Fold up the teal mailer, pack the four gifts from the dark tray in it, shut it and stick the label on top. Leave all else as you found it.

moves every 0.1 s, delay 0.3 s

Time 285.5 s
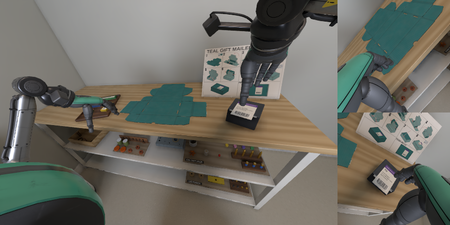C536 R551543328500600500553500585096t515488623i521606624m504606625r487607622l472604602e592522247 L424565343500600501447500415096t515512623i521394624m504394625r487393622l472396602e391578270 E533523

hold
R500497499 L500497500
R500491499e499488496 L500492499e502496502
R499484499e497477493 L499485499501500500500e503490501
R499477498501500499500e495470491 L499479498e502483500
R499474498e495470491 L500476498e501479501
R500473499e494468492 L500473499500500499500e500476503
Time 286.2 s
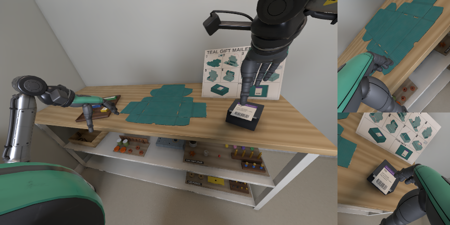C536 R551542329500600500553500585096t515488623i521606624m504606625r487607622l472604602e592522247 L425564344500600501447501415096t515512623i521394624m504394625r487393622l472396602e391579271 E533523

R500476500e494471493 L500475500e500477501
R500480500e495474493 L500479500500500500500e500478499
R500480500e495475493 L500480500e500478498
R500479500e495475494 L501479500e500478499
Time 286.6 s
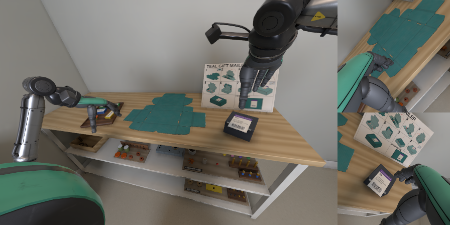C533 R554542333500600501553499584096t515488623i521606624m504606625r487607622l472604602e593520248 L428565349501600502447502415096t515512623i521394624m504394625r487393622l472396602e395582278 E533523

R500479500e495475494 L500479500e500478499
R500480500e495475494 L500479500e499478499
R500480500e495476495 L500479500e499479499
R500482500e496478495 L501481500e500480499
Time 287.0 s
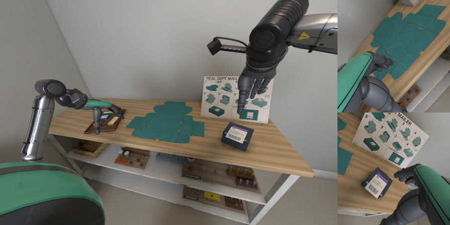C531 R558544337500600501554499584096t515488623i521606624m504606625r487607622l472604602e593520249 L431567353500600502447502415096t515512623i521394624m504394625r487393622l472396602e398584282 E533523

R500481501e495478496 L501480500e500479500
R501481500e496478496 L500481500e500480499
R501481500e496478496 L500481501e501480499
R501481500e496477496 L500481501e501479500
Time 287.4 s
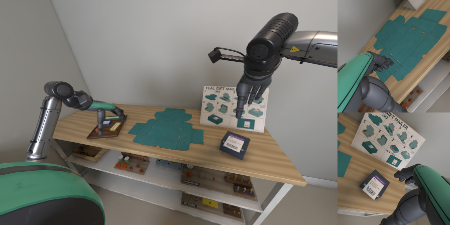C529 R560546341500600501554499584096t515488623i521606624m504606625r487607622l472604602e593520251 L434569357500600502447501416096t515512623i521394624m504394625r487393622l472396602e400585286 E533523

R500481501500500501500e495477497 L501481500499500501500e501480500
R500486501e496479497 L501485500e502482498
R500492501e498484498 L501491500e503488497
L500497500e503496498
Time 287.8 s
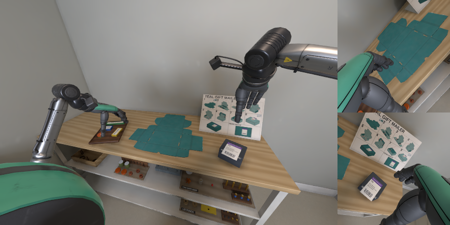C527 R562548344500600501554499584096t515488623i521606624m504606625r487607622l472604602e593520252 L436570361500600501447501416096t515512623i521394624m504394625r487393622l472396602e402586289 E533523

R501501500499500500500
hold
hold
hold
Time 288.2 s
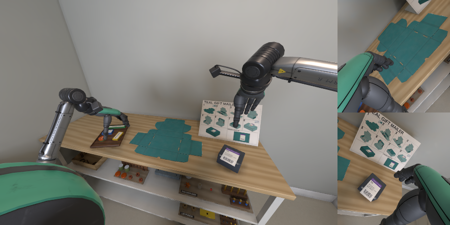C526 R564552346499600500554500584096t515488623i521606624m504606625r487607622l472604602e593520253 L437574363499600501446500416096t515512623i521394624m504394625r487393622l472396602e404587290 E533523

E496504
E476521
E445548
E415575
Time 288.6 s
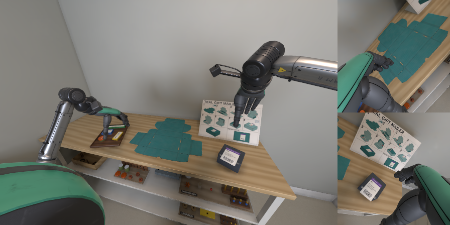C527 R563551346499600500554500584096t515488623i521606624m504606625r487607622l472604602e593520253 L437573362499600501447500415096t515512623i521394624m504394625r487393622l472396602e404587290 E532524

E399589
E405584
E432560
hold
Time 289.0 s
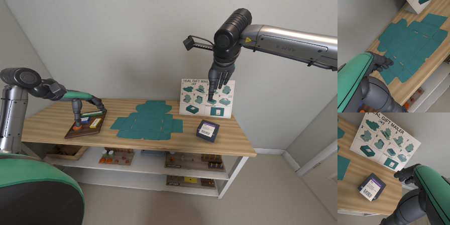C541 R528546361499600500528500596096t515488623i521606624m504606625r487607622l472604602e583515280 L403568341499600500472500404096t515512623i521394624m504394625r487393622l472396602e391582262 E516538

hold
hold
hold
hold
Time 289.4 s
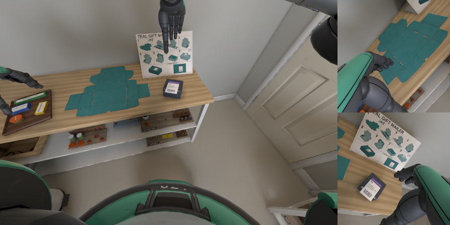C553 R498543367500600500506500600096t515488623i521606624m504606625r487607622l472604602e570512300 L380565318499600500495500400096t515512623i521394624m504394625r487393622l472396602e387579239 E503550

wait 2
B501504502
B504513507
B509525514
B513537520
L493504503 B515547525
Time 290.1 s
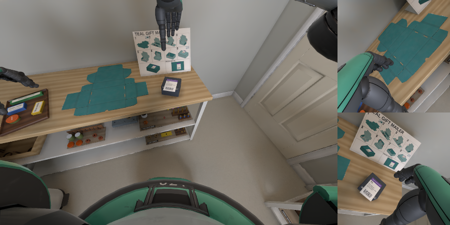C553 R497543367499600500505500600096t515488623i521606624m504606625r487607622l472604602e569512301 L380564318499600500496500400096t515512623i521394624m504394625r487393622l472396602e387579239 E502550

B517555529
B519560532
B519562534
B519562534
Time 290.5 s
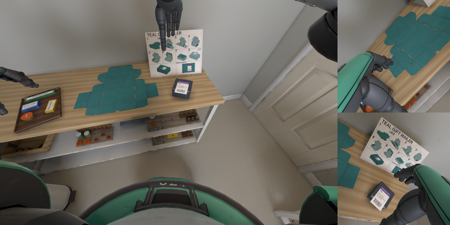C554 R497543367499600500505500600096t515488623i521606624m504606625r487607622l472604602e568512301 L379564318499600500496500400096t515512623i521394624m504394625r487393622l472396602e386579238 E502550

B519560533
B518555530
B515548526
B512539521
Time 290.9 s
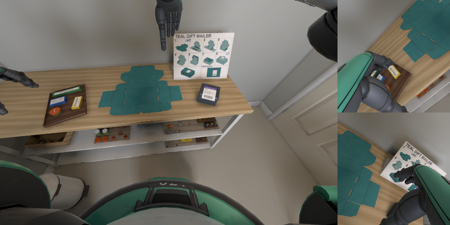C554 R497543367500600500505500600096t515488623i521606624m504606625r487607622l472604602e565512303 L380565318499600500496500400096t515512623i521394624m504394625r487393622l472396602e384578238 E502550

B509528515
B505515508
hold
hold
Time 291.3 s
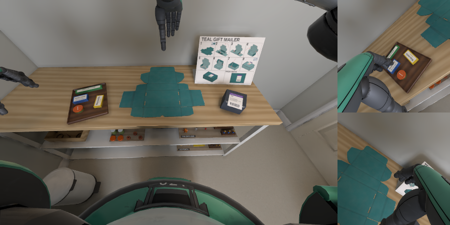C554 R497543367500600500505500600096t515488623i521606624m504606625r487607622l472604602e569512301 L380565318500600500496500400096t515512623i521394624m504394625r487393622l472396602e387578238 E502550

hold
hold
hold
hold
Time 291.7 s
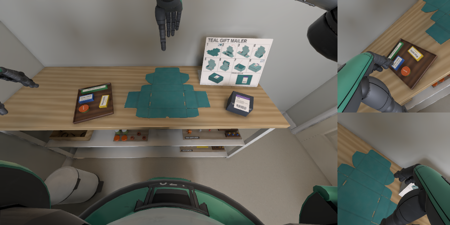C554 R497543367500600500505500600096t515488623i521606624m504606625r487607622l472604602e569512301 L380565318499600500496500400096t515512623i521394624m504394625r487393622l472396602e387578238 E502550

R499500500500500501500
R498502499499500504500
R493504498497500508500
R486507497495500512500e502505501
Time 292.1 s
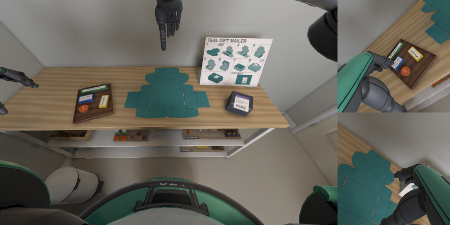C554 R497543367500600500505500600096t515488623i521606624m504606625r487607622l472604602e570512301 L380565318499600500496500400096t515512623i521394624m504394625r487393622l472396602e388578238 E502550

R480508496493501517500e503505501
R475508495491502521500e504508501
R472507494489503526500e505515503
R469503494487504531500e507515502
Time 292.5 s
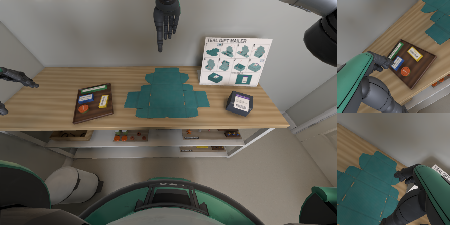C553 R492545366486599495505506600096t515488623i521606624m504606625r487607622l472604602e570514301 L380565318499600500496500400096t515512623i521394624m504394625r487393622l472396602e387579238 E502550

R467498494484506535500e507518502
R467491495481509538500e508519501
R469484499478512542500e510522500
R475475505474515545500e509524500
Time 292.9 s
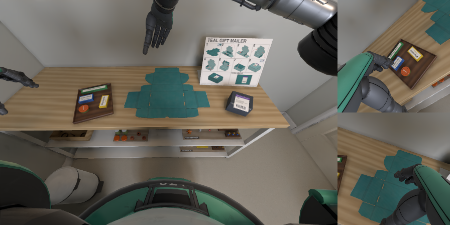C554 R480547363454587483504521598096t515488623i521606624m504606625r487607622l472604602e572518302 L380565318499600500496500400096t515512623i521394624m504394625r487393622l472396602e387578238 E502550

R482469510470517548500e508526500
R491462516464518552500e509527498
R499456520457518556500e506531498
R505454520451516557500e502533498
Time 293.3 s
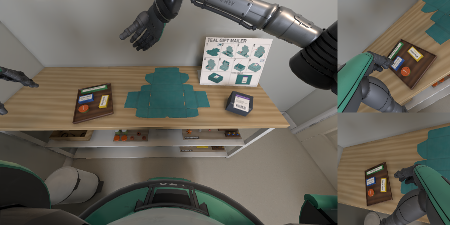C554 R465537364408529475495555583096t515488623i521606624m504606625r487607622l472604602e576530302 L380565318499600500496500400096t515512623i521394624m504394625r487393622l472396602e387578238 E502550

R510455517447511557500e498535497
R515459515443505558500e494536496
R522467518440501558500
R529479523438498557500
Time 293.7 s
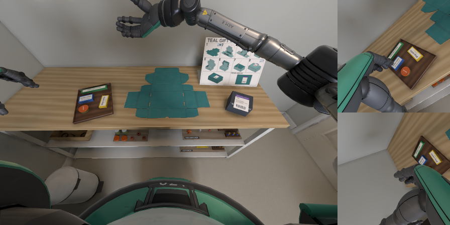C554 R465516373416446508454578543096t515488623i521606624m504606625r487607622l472604602e576542301 L380565318499600500496500400096t515512623i521394624m504394625r487393622l472396602e387578238 E502550

R534494527437495557500
R535510528437493557500
R533525525437491556500e485537488
R530538521437490554500e486535486
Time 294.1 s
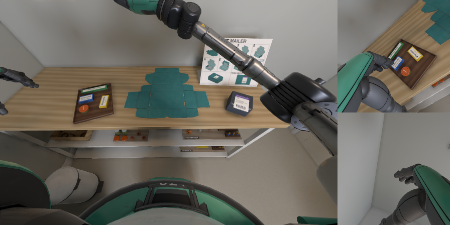C553 R475504382467428561408539496096t515488623i521606624m504606625r487607622l472604602e574552300 L380565318499600500496500400096t515512623i521394624m504394625r487393622l472396602e387579239 E502550

R530553516436492552500
R536569513437498545500
R545581510443505531500
R553585506452511515500
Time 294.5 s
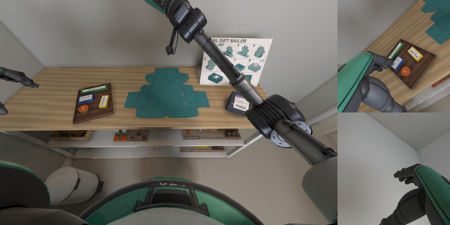C553 R492519395491505599420441495096t515488623i521606624m504606625r487607622l472604602e568570294 L380565318499600500496500400096t515512623i521394624m504394625r487393622l472396602e387579238 E502550

R558583500460514504500
R559577493464515498500e513513486
R558569486467515496500e512510487
R554561480470515496500e512508488
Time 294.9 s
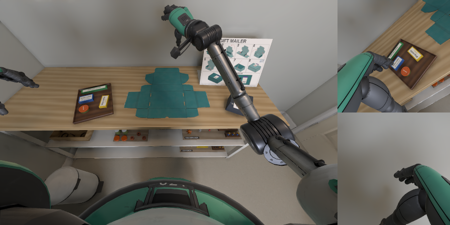C553 R508551398483564575449429549096t515488623i521606624m504606625r487607622l472604602e570577288 L380565318499600500496500400096t515512623i521394624m504394625r487393622l472396602e387579238 E502550

R551552476473514496500e513506489
R546545474475513496500e512505491
R539537474478511496500e510503492
R533530476481510497500e508502493
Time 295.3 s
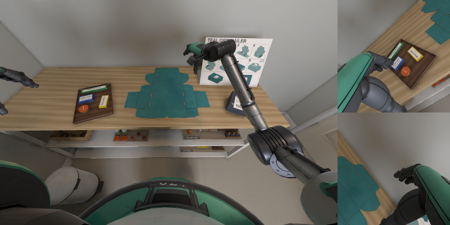C554 R532583390497592538462463585096t515488623i521606624m504606625r487607622l472604602e575582282 L380565318499600500496500400096t515512623i521394624m504394625r487393622l472396602e387579238 E502550

R527523478484508498500e507502494
R522517481487507498500e506502495
R517512485491505498500e504501496
R511508491494503498500
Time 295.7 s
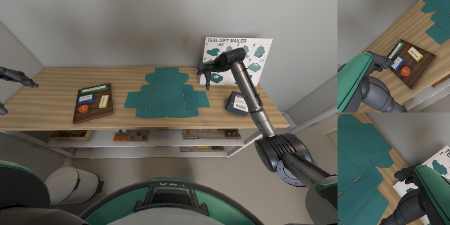C554 R550600378505600507477495597096t515488623i521606624m504606625r487607622l472604602e580584278 L380565318499600500496500400096t515512623i521394624m504394625r487393622l472396602e387578238 E502550

R505504495497502499500
hold
R500499500
hold
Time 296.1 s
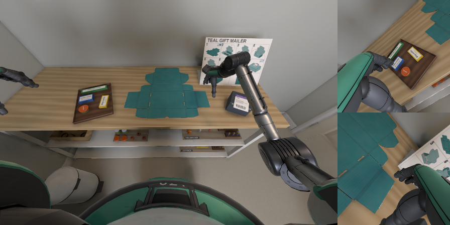C553 R557606371506599492485509598096t515488623i521606624m504606625r487607622l472604602e582585276 L380565318499600500496500400096t515512623i521394624m504394625r487393622l472396602e387579239 E502550

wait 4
R501499500
hold
hold
hold
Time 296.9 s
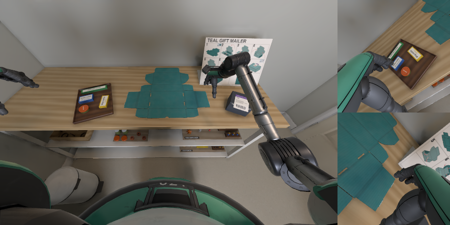C553 R558606371507599491486510599096t515488623i521606624m504606625r487607622l472604602e582585276 L380565318499600500496500400096t515512623i521394624m504394625r487393622l472396602e387579238 E502550

R499514520 L514513517499501500500e494492494
R499529541 L528526535e491489497
R499536551499499500500 L534534544498502501500
R500536548 L535535546498502501500
R500537531 L535534545e500497525
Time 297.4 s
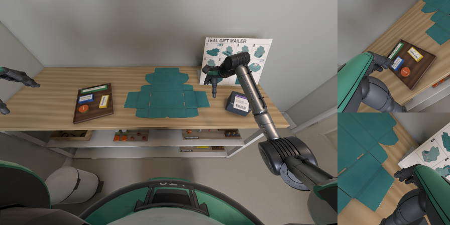C553 R558610376507599491486510599096t515488623i521606624m504606625r487607622l472604602e578582281 L383568323499600499495499400096t515512623i521394624m504394625r487393622l472396602e385576238 E502550

R500538513 L536533543499501500500e504500530
R500525502 L537532543499502501500e507501534
R500509500 L536532543500502501500
L536533544500502500500
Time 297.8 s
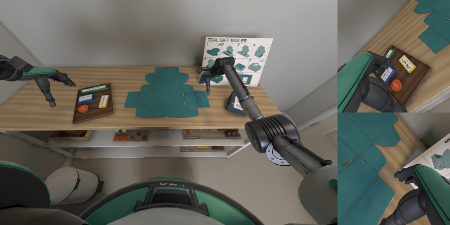C554 R558623391506599489485512598096t515488623i521606624m504606625r487607622l472604602e571575289 L396581338498600496493496400096t515512623i521394624m504394625r487393622l472396602e384573243 E502550

L536534545499502500500
L536534545499502501500
L537533544500502501500
L537532544500502501500
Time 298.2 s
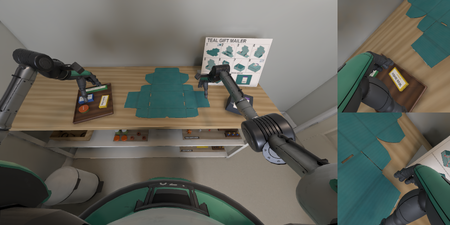C553 R558630392507599490485511598096t515488623i521606624m504606625r487607622l472604602e569576290 L410595357497600494491494401096t515512623i521394624m504394625r487393622l472396602e388575259 E502550

L537532544499502501500
L537532544499502501500
L535533541500502501500
L523537528
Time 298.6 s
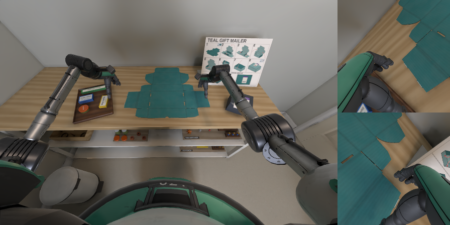C554 R558630392507599490485511598096t515488623i521606624m504606625r487607622l472604602e569576290 L426610377495599491488491401096t515512623i521394624m504394625r487393622l472396602e407579280 E502550

L510539513501500501500
L502527503
hold
hold
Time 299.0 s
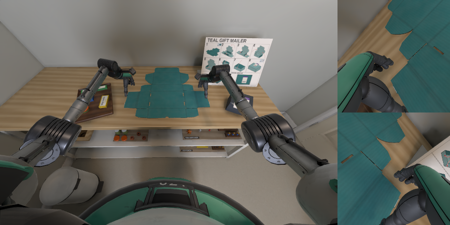C554 R558630392506599490485511598096t515488623i521606624m504606625r487607622l472604602e569576289 L437625391494599489486489402096t515512623i521394624m504394625r487393622l472396602e420577290 E502550

hold
hold
hold
hold
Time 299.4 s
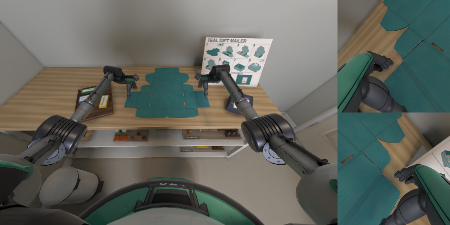C553 R558629392507599490485511598096t515488623i521606624m504606625r487607622l472604602e569576290 L437630392494599490487489401096t515512623i521394624m504394625r487393622l472396602e421578290 E502550

L501499500
hold
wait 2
R501511506 L495510504
R501522511 L490519508
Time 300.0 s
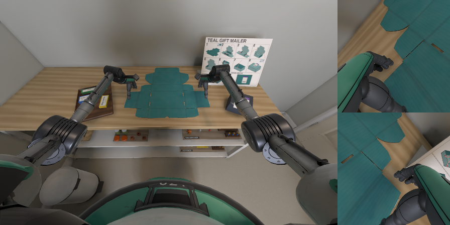C554 R558630392507599490485511598096t515488623i521606624m504606625r487607622l472604602e569576290 L438630392494599490487490401096t515512623i521394624m504394625r487393622l472396602e421578290 E502550

R500522507 L492520506
R500514501 L497513501
R501507495 L500507494
R501505491 L500506490
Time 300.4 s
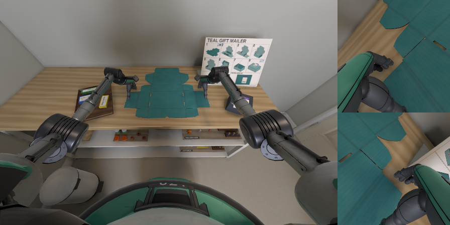C553 R558634394506599490485511598096t515488623i521606624m504606625r487607622l472604602e566573293 L435634394494599490487489401096t515512623i521394624m504394625r487393622l472396602e423577292 E502550

R501505487 L500505486
R500504481m500496501 L499505481
R500504472 L499505472m501506502
R500504464m501493502 L499504464m501507502
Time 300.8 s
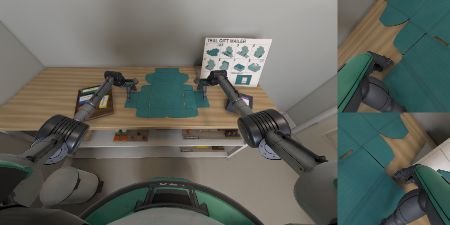C553 R558637393506599491485509598096t515488623i521606624m504610624r487607622l472604602e567576290 L435636393494600492487491401096t515512623i521394624m503389624r487393622l472396602e421580289 E502550

R501503461m501492502 L499504461m501509502
R501503462m501492502 L499504462m501509502
R501504463m501493502 L500504463m501509502
R501504463m500494501 L500504463m501508502
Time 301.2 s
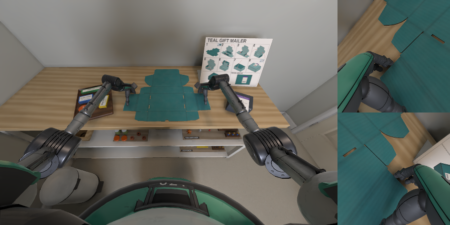C553 R558637384507599492485509599096t515488623i521606624m503611624r487607622l472604602e573584281 L435636383494600493487492401096t515512623i521394624m504388624r487393622l472396602e415584281 E502550

R500504462 L499504462m500508502
R500504462 L499504461m500508502
R500504462m501494502 L499504461i500501500
R501504463i500499501 L500504463
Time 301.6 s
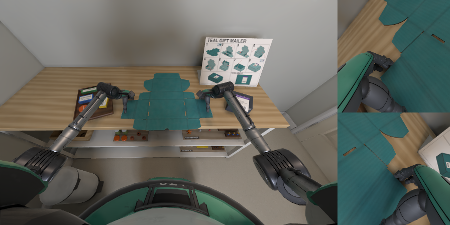C553 R558637367507599493485508599096t515488623i521606624m504607625r487607622l472604602e581593264 L435636367494600493486492401096t515512623i521394624m505393625r487393622l472396602e405588265 E502550

R501504469 L500504469
R501504477 L500504477
R500504486497501500500 L500504487i500501501m500505501
Li500502501
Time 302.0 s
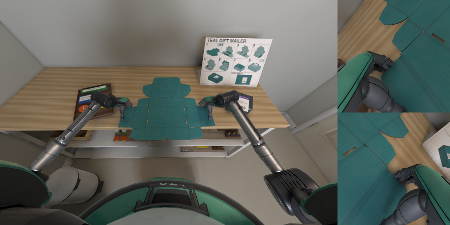C553 R558637353507600493485508599096t515488623i521606624m504607625r487607622l472604602e586596252 L435636353494600493486492401096t515512623i521394624m504395626r487393622l472396602e399588254 E502550

R500505497497500500500m500495501 Li500501501
Lm500505501
L500505496m500504501
R501505495 L501505495 B502500500
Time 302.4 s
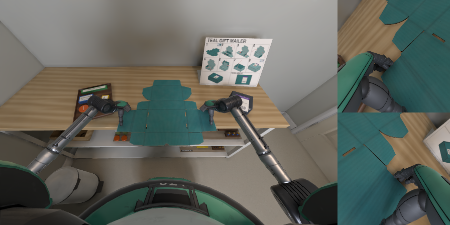C553 R558637349507600493486508599096t515488623i521605625m505606626r487607622l472604602e587596250 L435636349494600493486492401096t515512623i521394624m504395626r487393622l472396602e398588252 E502550

R502505492i500501500 L502505492 B505502500
R504505490 L504505489 B508503500
R504505488i500501499 L504505487m501504501 B510505500
R505505487i500501500m499495501 L504505486 B512505500
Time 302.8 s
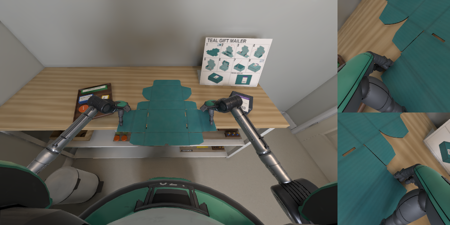C553 R558637349506600493486508599096t515488623i521605625m504606626r487607622l472604602e587596250 L435636349494600493486492401096t515512623i521395624m504394626r487393622l472396602e398588252 E502550

R505505487 L505504487i500499500 B511505500
R504505489 L504504489 B509504500
R503504491 L503504491 B506503500
Lm500502501
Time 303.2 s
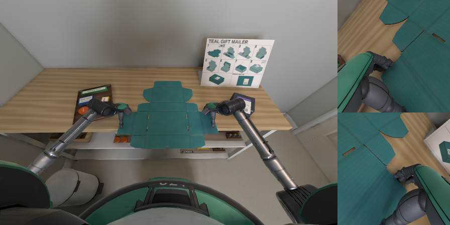C553 R560637345507600493486508599096t515488623i521606624m504606625r487607622l472604602e589596246 L437636345494600493486492401096t515512623i521395625m504394626r487393622l472396602e397587248 E502550

Rm500497500 Lm500502501
Lm500501501
Rm500497501
Lm500502500
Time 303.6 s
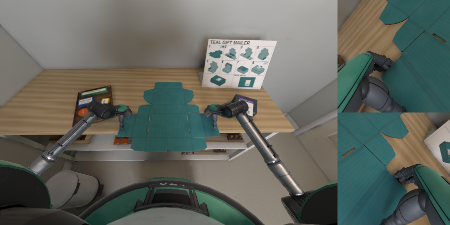C553 R561637342507599493486508599096t515488623i521606624m504605625r487607622l472604602e591596243 L438636342494600493486492401096t515512623i521394624m504395626r487393622l472396602e397587246 E502550

hold
hold
R499483500500500500500 L499480504502502496500t500495501i500509502m500505500r500505500l500503502
R493469497 L497463510504506491500t500490501i500515501m500510500r500511500l500508504
R471474488501500501500m500501500 L492464524508512483500t500488501i500515501m500512500r500512500l500509505
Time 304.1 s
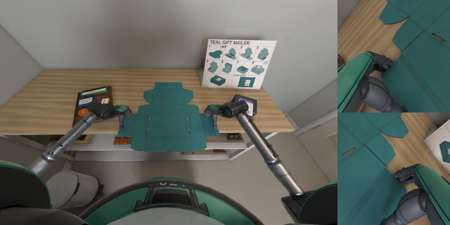C553 R561637342507599492486509599096t515488623i521606624m504606625r487607622l472604602e591596243 L438636342494600493486492401096t515512623i521393624m504394625r487393622l472396602e396587246 E502550

R449493477501499502500m500503499 L489477536511517475500t500490501i500506500m500506501r500507500l500506503
R438500472502499502500 L486480543513518472500t500489501i500502500m500503500r500507500l501506503e501497516
R438498473502499502500 L485479543514517472500t500498500i500501500m500502500r500502500l500499500e513506525
R440497474502499503500m500501500 L488481541510514470500t500498500i500502500m500504500r500504500l500503501e524512535
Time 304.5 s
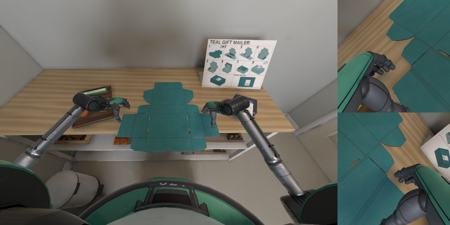C554 R553629338506600494485507599096t515488623i521606624m504604626r487607622l472604602e590596243 L436625348511599500473503404079t515502624i521409625m504405625r488404622l472403606e392583247 E502550

R441497473502499503500 L492483538505509469500t500497500i500503500m500502500l500502501e529509545
R440496473502499503500 L497487531496502471500t500483500i500509500m500504500
R442497475502499502500 L500492524487496475500t500499500i500501500m500501500
R462512483 L502498516479491479500t500504499i500498500m500501500
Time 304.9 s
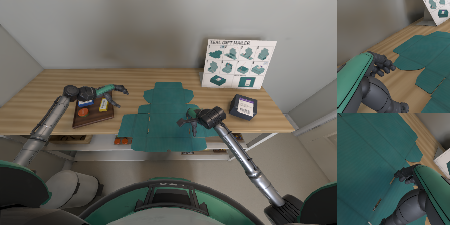C554 R524628326502600498483503599096t515488623i521606624m504606625r487607622l472604602e577602238 L432615368557582507460534415071t515496625i521411626m504409626r488409622l472409608e400585262 E502550

R485525493500500501500 L504501511474488482500
R498521499 L505502509472487483500
L506501509473487483500
L505502508473487483500
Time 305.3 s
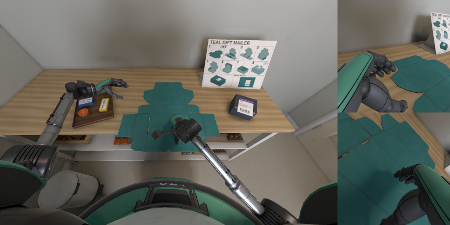C553 R508631319501600500483501598096t515488623i521606624m504606625r487607622l472604602e569605236 L434612375578562497477524406067t515493625i521412626m504410625r488410622l472409608e406584272 E502550

L504502508472487483500
L504502507472488483500
L505502506473488483500
L506501507473487483500
